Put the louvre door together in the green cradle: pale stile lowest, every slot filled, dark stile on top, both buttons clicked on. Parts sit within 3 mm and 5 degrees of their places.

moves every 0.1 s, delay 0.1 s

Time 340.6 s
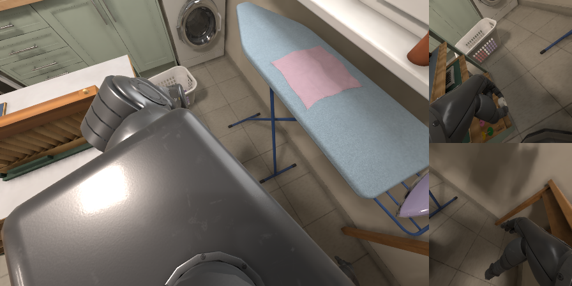C567 R602678191500600495592501538096t515488623i521606624m504606625r487607622l472604602e516608145 L470726327514598487536483408010t515471624i515437625m507455563r490458556l478458551e459604337 E550566

R500485500e500481502 L500484500e502482493
R500489500e500486501 L500489500e502487495
R501494500e500493501 L500493500e500493498
L500497499
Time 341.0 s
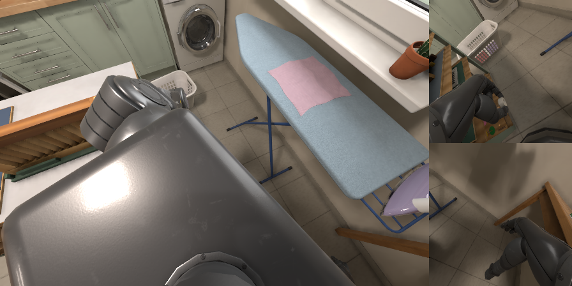C567 R604681192500600495592502538096t515488623i521606624m504606625r487607622l472604602e518609147 L471728328514598487536483408010t515471624i515437625m507455563r490458556l478458551e461606336 E550566

hold
hold
hold
L503494501499498499500
L506488501497494497500
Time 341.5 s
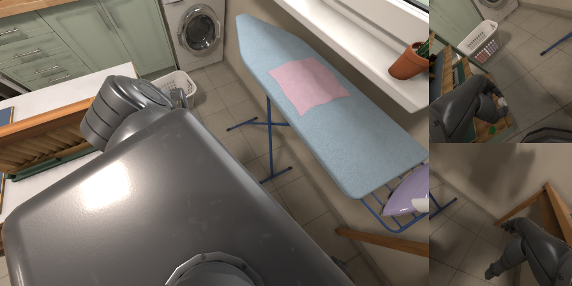C567 R604680192500600495592502538096t515488623i521606624m504606625r487607622l472604602e518609147 L471728328514598487536483408010t515471624i515437625m507455563r490458556l478458551e460605336 E550566

L511479501495490495500
L515472500494486494500
L518467499493484493500
L518466499493484492500
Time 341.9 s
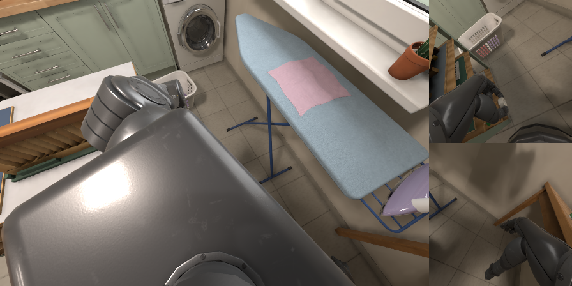C567 R604680192500600495592502538096t515488623i521606624m504606625r487607622l472604602e518609147 L476719328523596484548474416010t515471624i515437625m507455563r490458556l478458551e457597343 E550566

L520465499492483492500
L520464499492483492500
L522463499492483492500
L522462499492484492500
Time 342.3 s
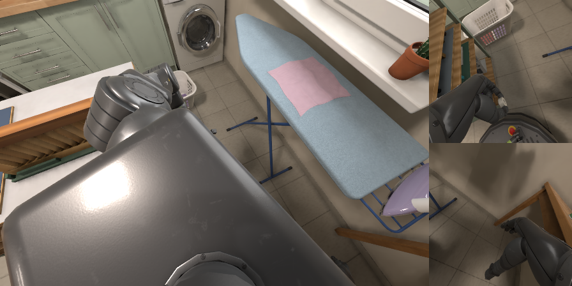C567 R604680192500600495592502538096t515488623i521606624m504606625r487607622l472604602e518609147 L484705327538591481562460432010t515471624i515437625m507455563r490458556l478458551e451587349 E550566

R500499500500500501500 L524461499491484492500
L524460499491484492500
L525459499491484492500
R501500501 L525458500491484492500
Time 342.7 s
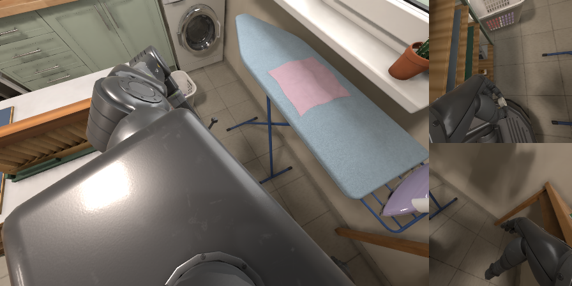C567 R604680192500600495592502538096t515488623i521606624m504606625r487607622l472604602e518609147 L494689327551584481570446453010t515471624i515437625m507455563r490458556l478458551e445577353 E550566

L526457500490485492500
L527456500490484492500
L528456500490484493500
L528456500490485493500
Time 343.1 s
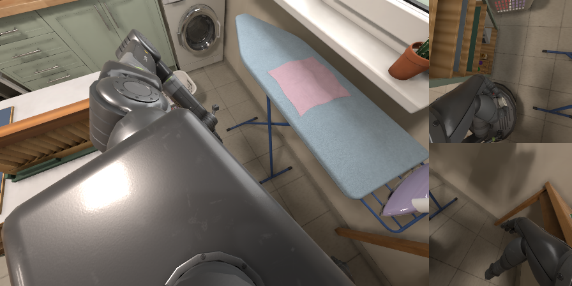C567 R604680192500600495592502538096t515488623i521606624m504606625r487607622l472604602e518609147 L504672326564575484571434476010t515471624i515437625m507455563r490458556l478458551e440569354 E550566

L529455501490485492500
L529454501490485492500
L530453501489485492500
L530453500489485492500
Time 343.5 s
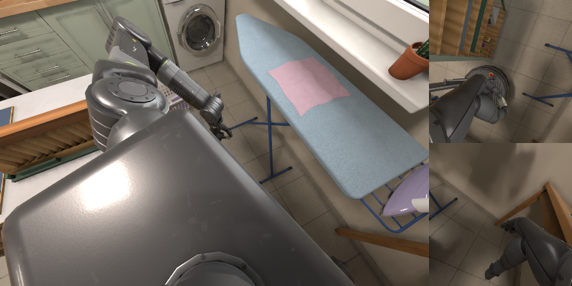C567 R604680192499600495592502538096t515488623i521606624m504606625r487607622l472604602e518609147 L516654327574566488567425501010t515471624i515437625m507455563r490458556l478458551e437562355 E550566

L530453500489485492500
L530453501489486492500
L530452502489486492500
L530452501489486492500
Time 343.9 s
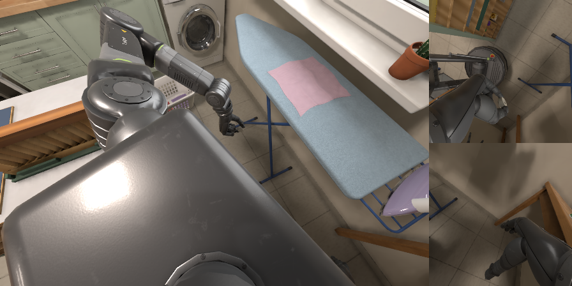C567 R604680192499600495592502538096t515488623i521606624m504606625r487607622l472604602e518609147 L528634327582556495556421525010t515471624i515437625m507455563r490458556l478458551e436558355 E550566

L530452502489486492500
L530452502488486491500
L529452501488486491500e503489503
L529452501488486491500
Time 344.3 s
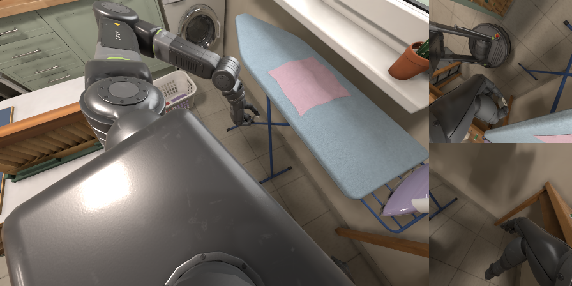C567 R604680192499600495592502538096t515488623i521606624m504606625r487607622l472604602e518609147 L539615328588547504540421548010t515471624i515437625m507455563r490458556l478458551e437554356 E550566

L528452502488487492500
L528453503488487492500
L527453503488487491500
L525454502488487491500
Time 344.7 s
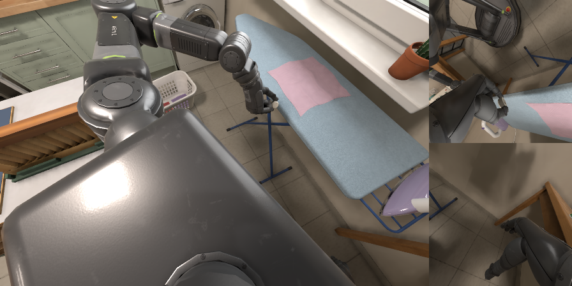C567 R604680192499600495592502538096t515488623i521606624m504606625r487607622l472604602e518609147 L550596329591539514521428566010t515471624i515437625m507455563r490458556l478458551e441552358 E550566

L524454502487487491500
L523456503487487491500
L522458503488487491500
L519460503489488492500e509492503
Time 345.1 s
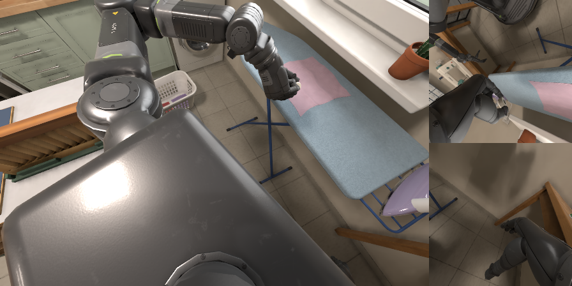C567 R604680192500600495592502538096t515488623i521606624m504606625r487607622l472604602e518609147 L559578330592531525499439579010t515471624i515437625m507455563r490458556l478458551e445550359 E550566

L514469503491491494500e506492502
L510479502494494495500
L506490501497497497500
hold
